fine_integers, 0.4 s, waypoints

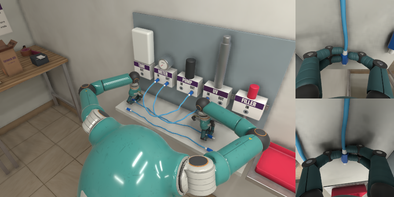R 496 -127 0, 9 -20 -98, 100 -2 10, 9, tips 0 -15 128, 12 10 129, -12 13 130. L 528 425 1, 11 18 -98, -97 24 -7, 10, tips 0 15 128, 12 -10 130, -12 -13 130. Base. Camera -338 -351 902, 63 48 -60, 58 -82 -5
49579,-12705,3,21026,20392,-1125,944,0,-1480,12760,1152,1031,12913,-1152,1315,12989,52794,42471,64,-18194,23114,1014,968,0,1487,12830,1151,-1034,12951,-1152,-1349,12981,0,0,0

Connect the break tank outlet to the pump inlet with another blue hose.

49518,-12724,267,20972,20439,-1143,0,0,-41,11856,1151,-180,12277,-1152,-140,12235,52770,42363,442,-18187,23113,1023,0,0,-34,11881,1152,375,12171,-1152,2,12325,-6,-1,0
